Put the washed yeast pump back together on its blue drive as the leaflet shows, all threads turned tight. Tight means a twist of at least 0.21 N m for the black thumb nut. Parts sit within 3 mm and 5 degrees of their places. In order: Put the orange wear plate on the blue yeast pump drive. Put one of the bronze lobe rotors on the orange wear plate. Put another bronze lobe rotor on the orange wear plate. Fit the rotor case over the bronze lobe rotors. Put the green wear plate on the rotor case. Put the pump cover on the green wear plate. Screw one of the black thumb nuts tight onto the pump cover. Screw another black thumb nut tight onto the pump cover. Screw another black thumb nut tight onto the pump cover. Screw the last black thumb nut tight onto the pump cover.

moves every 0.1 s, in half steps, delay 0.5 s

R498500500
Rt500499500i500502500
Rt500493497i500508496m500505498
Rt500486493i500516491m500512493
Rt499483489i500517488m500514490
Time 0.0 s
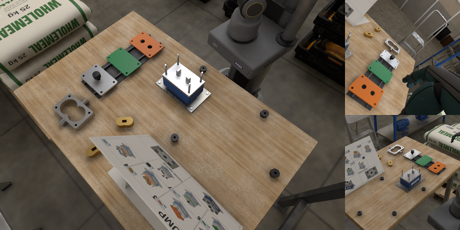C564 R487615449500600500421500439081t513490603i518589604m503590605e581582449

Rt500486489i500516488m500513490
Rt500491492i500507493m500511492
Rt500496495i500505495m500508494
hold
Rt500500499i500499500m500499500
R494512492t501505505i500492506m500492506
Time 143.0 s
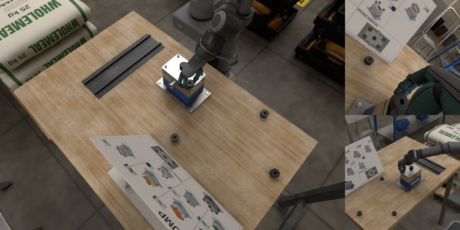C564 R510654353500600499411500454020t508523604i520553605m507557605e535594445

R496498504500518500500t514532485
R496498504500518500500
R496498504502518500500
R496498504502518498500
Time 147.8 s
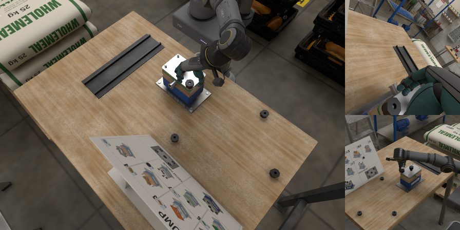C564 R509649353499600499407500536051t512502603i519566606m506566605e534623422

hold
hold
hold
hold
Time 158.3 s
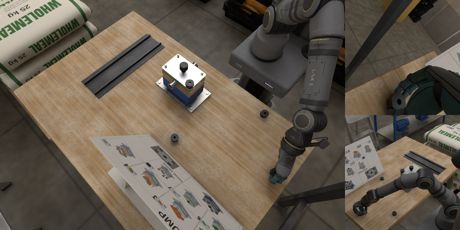C564 R578683284499600500454500411025t513519605i520556606m506556606e596597377

hold
R498480500
R496460504
R485438519
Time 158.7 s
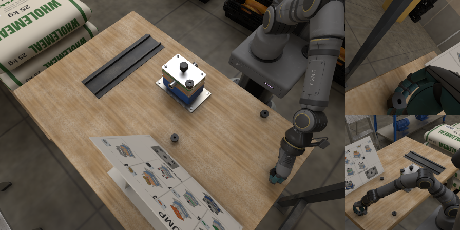C564 R578683284499600500454500411023t513520604i520556606m506556605e596597377

R468432541500496500500
R448434564500494500500
R435444583500492498500
R428452593500492498500t500510498i499495498m499494498
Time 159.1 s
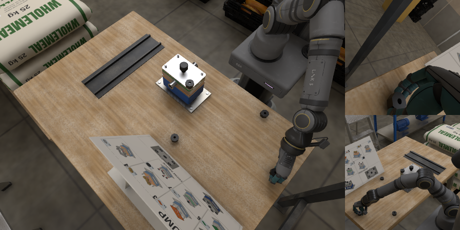C564 R578682284499600500454500411023t513520604i520556605m506556605e596597377

R424454597500492500500t501512497i499494498
R424456597500492500500
R424456597502492500500t501513497m500493498
R424458597502492500500i499494499
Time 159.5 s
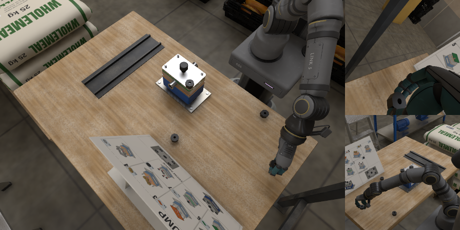C564 R574671290499600500456499410023t513520604i520556605m506556605e593591386

R424456597502490500500
R424456597500490500500
R424456597500490498500
R424456597502492498500
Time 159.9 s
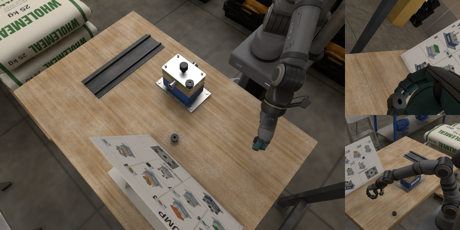C564 R561662307499600499460499408022t513521604i520555605m505556605e590584402

R424458597502492500500
R424460597502492500500
R422466597500492500500
R422474599500490500500
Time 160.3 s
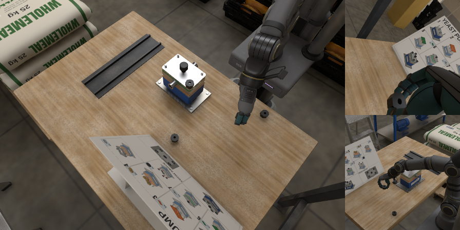C564 R547655325499600499466499406022t513521604i520555605m505556605e593582413

R420482599502490500500
R420490601502490500500
R420496601502492498500
R420500603500492500500
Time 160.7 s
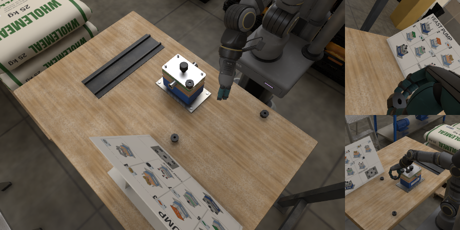C564 R534647343500600499471499404022t513521604i520555605m505556605e595582419

R422502599500492500500
R429508589502492500500
R441516574502494500500
R462524548
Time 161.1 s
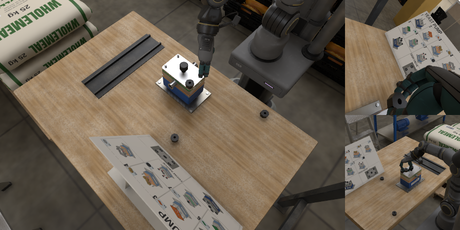C564 R520643361500600499477499403022t513521604i520555605m505556605e593582419

R481526525
R494520508
R498510502t499508498i499496498m500495498
hold
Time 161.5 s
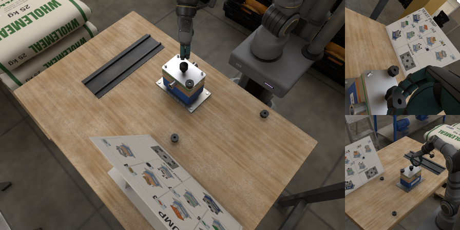C564 R506643379500600499482499402022t513521604i520555605m505556605e583583415

Ri499496499
hold
hold
hold
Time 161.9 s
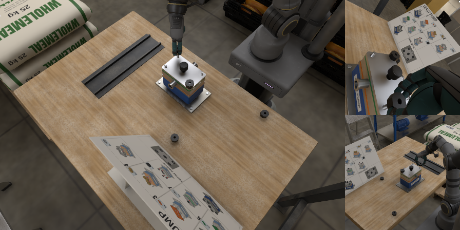C564 R501647385500600499484500401022t513521604i520555605m505556605e578584414

hold
R500500498
hold
hold
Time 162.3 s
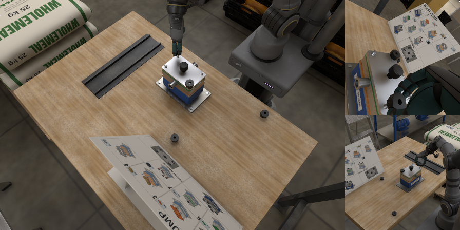C564 R501648385500600500484500401023t513520604i520555605m505555605e578584414

hold
R498502500
R498504498498500500500
R498508496
R498510496
R498512498
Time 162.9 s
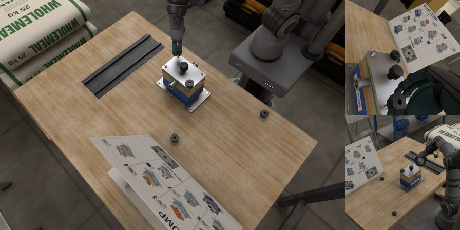C564 R501648385500600500483500401023t513520604i520555605m505555605e578584414

R498512500
R500514500
R500514500
R500514498
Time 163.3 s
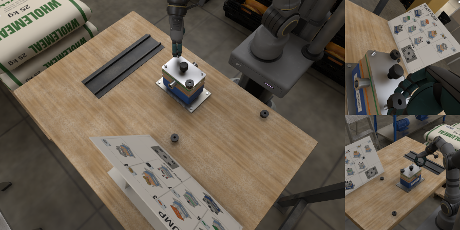C564 R501649385500600499484499401023t513520604i520555605m505555605e578585413

R498510498500510500500t501509498
R498504500500524500500
R498504500500538500500
R498504500500544500500t501512498i499495499
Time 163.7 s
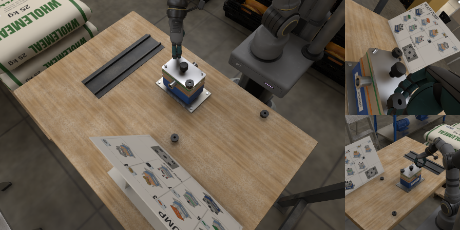C564 R501651385500600499484499401023t513520604i520555605m505555605e577585413

R498502500500546500500t501513498m500494498
R498500500500496500500t501513497i499494498
Rt501513497
R498502498500478500500
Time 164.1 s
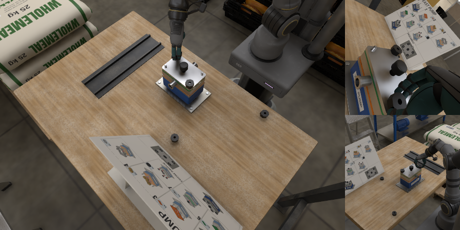C564 R501653385500600499475499403023t513520604i520555605m506555605e578584413

hold
hold
hold
Rt499510498i499495499m500495498
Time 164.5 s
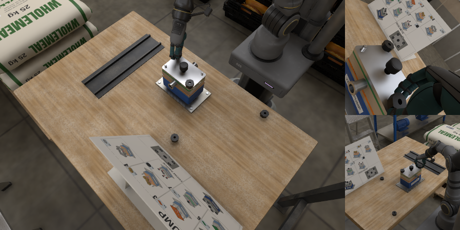C564 R501653385500600499463499407022t513520604i520555605m506556605e583583416

Rt500504499i500498499m500498499
Rt500499500i500501500m500501500
Rt500499500i500501500
Rt500499500i500502500m500502500
R498500500t500498500i500503500m500503500
Rt500495500i500506500m500506500
Rt499493500i500508500m500508500
Rt499496500
Rt499499500
hold
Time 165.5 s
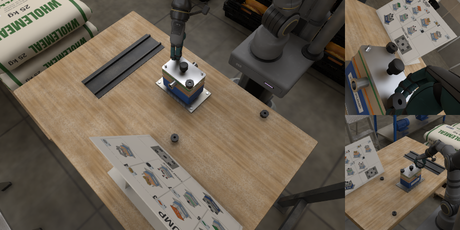C564 R500653384500600499467499406026t514518604i520556605m506556605e581584415

hold
R500500500500512500500
R500500500502522500500
R500500500502530498500
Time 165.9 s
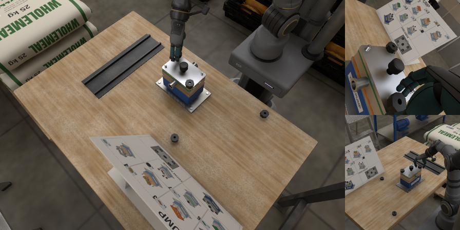C564 R500653384500600499467499406039t514512604i520564605m506564605e581584415

R500500500502530498500
R500500502500528500500
R500500502500522500500
R500500500500514500500
hold
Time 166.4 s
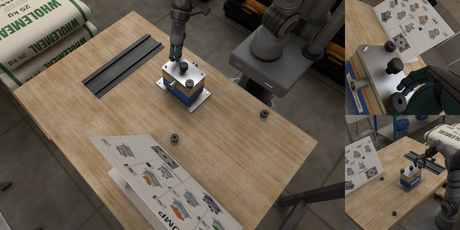C564 R500653385499600499461499408039t513513604i520565605m506565605e583583415

hold
hold
Rt500501500i500499500m500499500
Rt500506499i500498500m499498500
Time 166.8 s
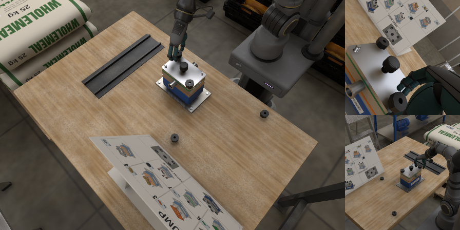C564 R501653385500600499446499416039t513513604i520565605m506565605e586582417

Rt500503500
Rt500502500i500499500m500499500
Rt500506500i500497500m500497500
Rt499500500i500500501m500500501
Rt500505499i500497500m500498500
Rt500498500i500499500m500499500
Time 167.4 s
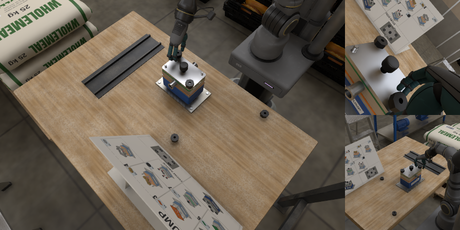C564 R501653385500600500444500417037t513514604i520564605m506564605e587582417

hold
hold
R524500499
R540500502502500500500
R511500522
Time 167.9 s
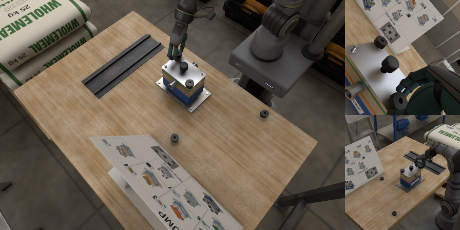C564 R501653385500600500444500417030t513519604i520561605m505562605e587582417

R463500535
R437502514m500493499
R445502480m500491499
R494500450i499495499m500497499
R542500444m500501500
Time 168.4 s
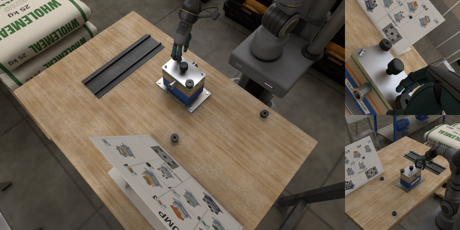C564 R505653385500600500444500417033t513517604i520561605m505566606e590582419

R565500481m500501500
R555500518t507508500i500501500
R502500552t504506500
R454500556t501502500
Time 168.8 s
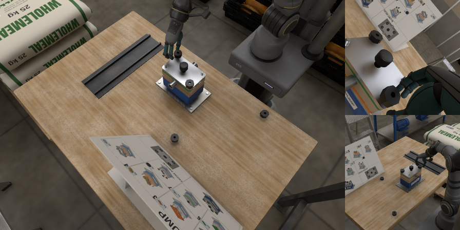C564 R496653385500600501444501417031t513517604i520562605m506560605e584583416

R433502521
R443502482i499498500
R496502450
R544500444
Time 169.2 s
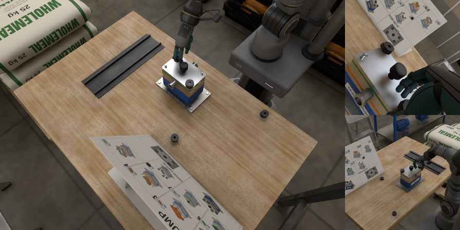C564 R506653384500600500444500417032t513516604i520561605m506561605e590582419

R567500479
R555500518t507508500
R502500550
R452500554t501502500
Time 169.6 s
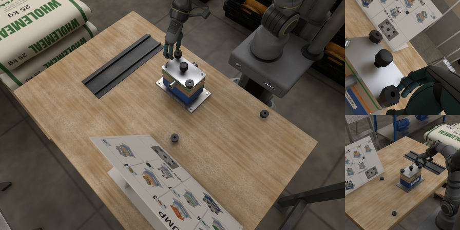C564 R496653385500600501444501417031t513518604i520562605m506561605e583583415

R431502521
R443502482t500499500i500499500m498492499
R496502450i499496500m499497500
R544500444m500499500
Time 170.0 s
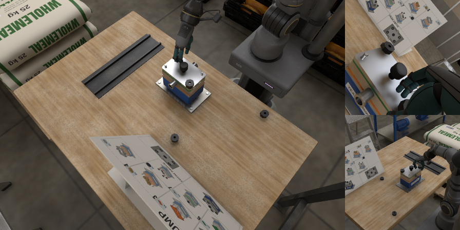C564 R506653384500600501444500417031t513517604i520561605m506561605e590582419

R565500479t502502500m500501500
R555500518t508508500
R502500552
R454500556t501502500
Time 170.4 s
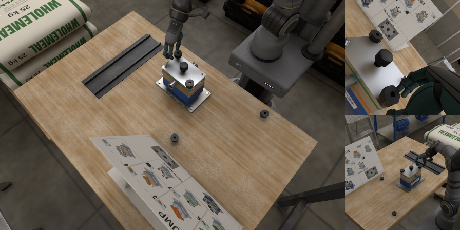C564 R496653385500600501444501417031t513518604i520562605m505561605e583583415

R433502519
R443502482m499492498
R496500450i499495499m500497499
R544500444i500499500m500499500
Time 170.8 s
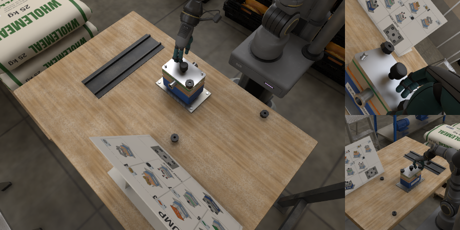C564 R506653384500600501444500417032t513517604i520561605m505561605e590582419

R565500479
R555500518
R502500552t504505500
R454500554t501502500
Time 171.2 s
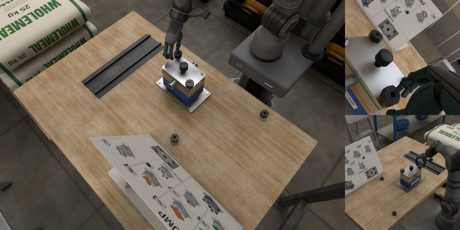C564 R496653385500600501444501417031t513518604i520562605m505561605e583583415

R431502519
R443502482t499500500m499492499
R496502450i499495499
R544500444i500499500m500499500
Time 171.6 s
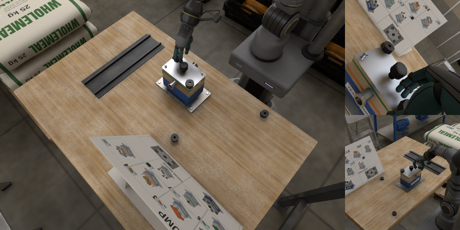C564 R506653384500600500444500417032t513517605i520561606m505561605e590582419

R565500479
R555500518t508507500m500501500
R502500552t505506500
R454500556t502502500
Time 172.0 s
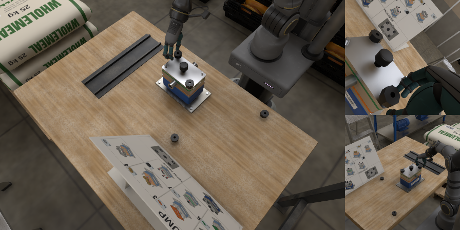C564 R496653385501600501444501417031t513518605i520562606m505561605e583583415

R433502519m499497499
R443502482t499499500m498492498
R496502448i498495499
R544500444m500499500
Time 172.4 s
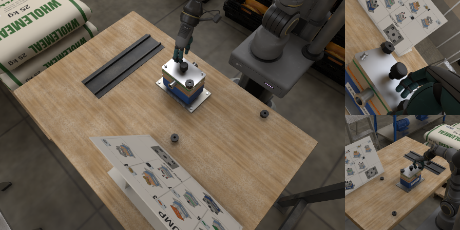C564 R506653384500600501444500417032t512517605i520561606m506561606e590582419

R565500479t502502500
R555500518t508508500
R502500552
R454500556t501502500i501501500
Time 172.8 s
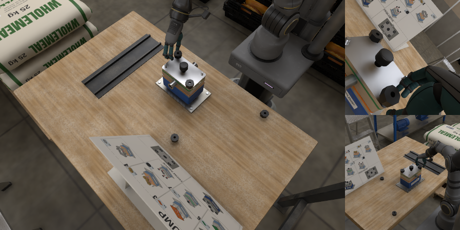C564 R496654385501600500444501417031t513518605i520562606m505561605e583583415

R433502521
R443502482m499492498
R494500450i498495500
R544500444i499498500m500499500
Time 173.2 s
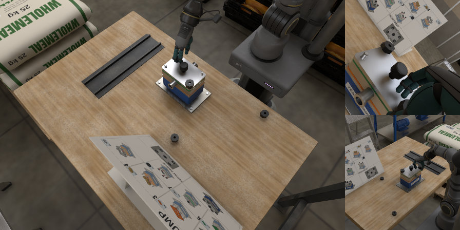C564 R506654384500600501444500417031t512517605i519561605m505561605e590582419

R565500479m500501501
R555500518t508508500
R502500552
R454500556t501501500
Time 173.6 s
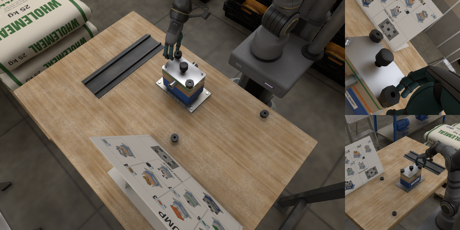C564 R496654385501600500444501417031t513518605i521562605m505561605e583583415

R433502519m499497499
R443502482m498492498
R496502448
R544500444m500499500
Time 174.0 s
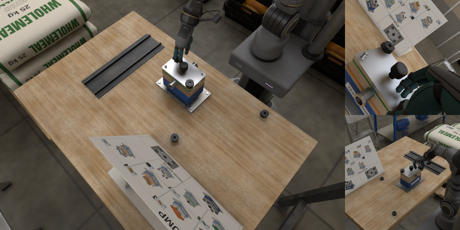C564 R506654384500600501444500417031t513517605i520561605m506562606e590582419

R565500479
R555500518t508508500
R502500552
R454500556t501502500
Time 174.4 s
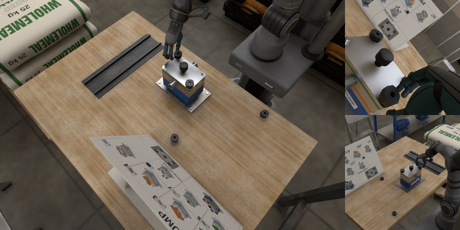C564 R496654385501600500444501417031t513517605i520561605m505561605e583583415

R433502521
R443504482t499500500m499492498
R494502450
R540500440m500499500
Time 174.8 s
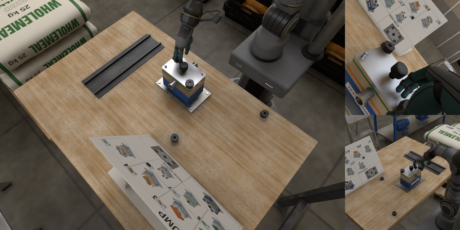C564 R506654384500600501444500417032t513517605i520561605m505561605e590582419

R550498456m500501500
Rt508508500
Rt506510499
R500502498t502503499
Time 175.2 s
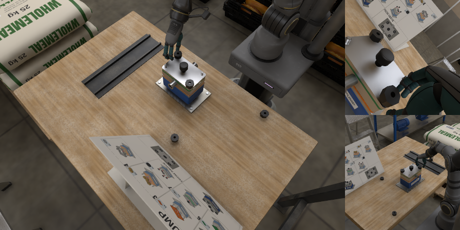C564 R496654385500600501444501417031t513518605i520561605m505561605e583583415

hold
R502500502t499498500
R515500521
R524500545498500500500
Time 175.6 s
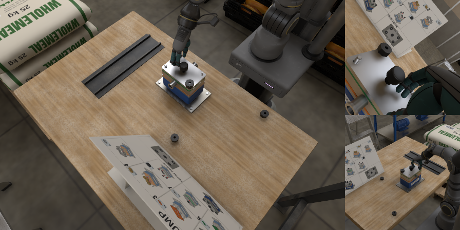C564 R503654379500600501444500417032t512516605i520561605m505561605e588582417

R496500560
R454500556
R433502519m499497500
R443502482i500499500m498491499
R494500450m500496500
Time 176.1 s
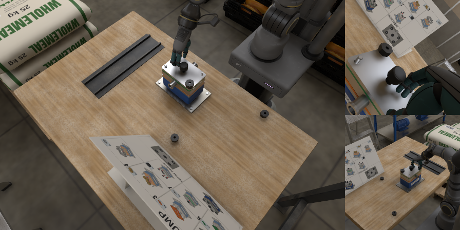C564 R504654380500600501444501417031t513518604i520561605m505562605e589582418

R544500444m500499500
R565500479
R555500518t507509501m500501500
R500500552t504506500
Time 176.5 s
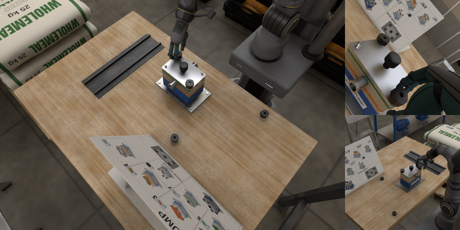C564 R500654388500600499444500417035t513517604i521565606m506564605e586583416

R454500554t501502500
R431502519
R443502480m499492498e454510450
R494500450
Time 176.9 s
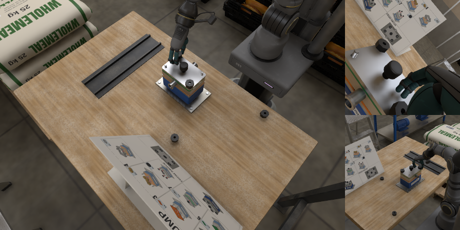C564 R503654381500600500444500417035t510513604i520561605m505561605e588582418

R544500444m500499500
R565500479
R555500518t508509500
R502500552
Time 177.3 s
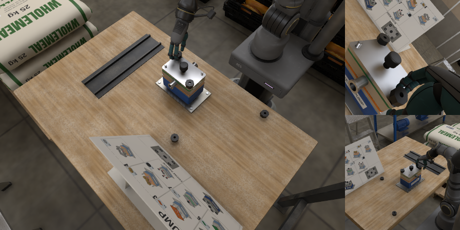C564 R500654388500600499444500417034t513518604i521565606m506564606e586583416

R454500556t501501500
R431500519
R441502480t499499500m498492498
R494500452m499496499
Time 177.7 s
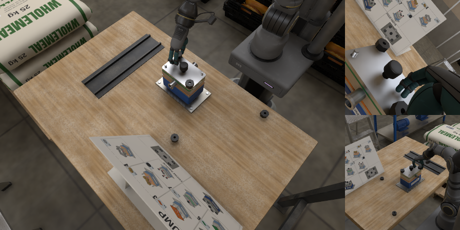C564 R503654381500600500444500417035t510513605i520561605m506561605e588582417

R544500444m500499500
R565498479
R555500518t508508500m500501500
R502500552t506506500
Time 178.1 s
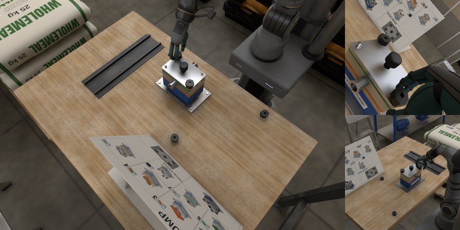C564 R500654387500600500444500417034t513518604i522565606m506564606e586582416

R454500554t502502500
R433500519
R441500482t499499500m498491499
R492500450i498496499
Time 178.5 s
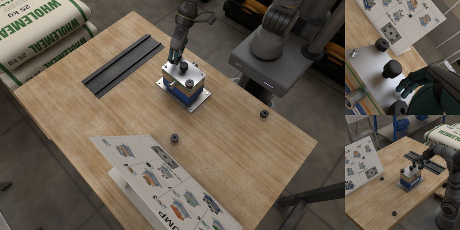C564 R503654381500600500444500417036t509513604i520561605m505561605e588582417

R538500444m500499500
R541500478t502503500
R515500515t508509500
R491500528t506509500
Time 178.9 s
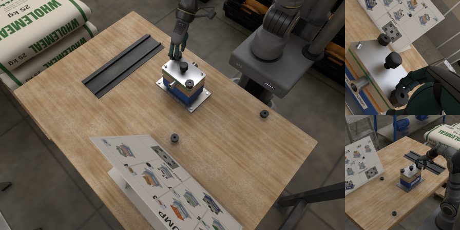C564 R500654387500600500444500417034t513518604i522565606m506564605e586582416

R491500520t502503500
hold
Rt498499500
hold
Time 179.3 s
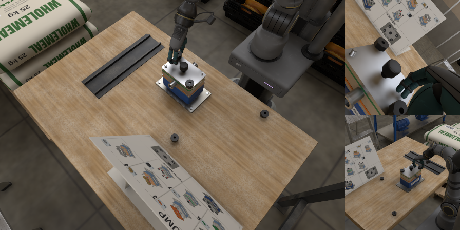C564 R502654381500600500444500417037t509511604i520561605m505561605e587582416

R498500498500498500500
R498500498500486500500
R498500500500472500500
R498500500500462500500
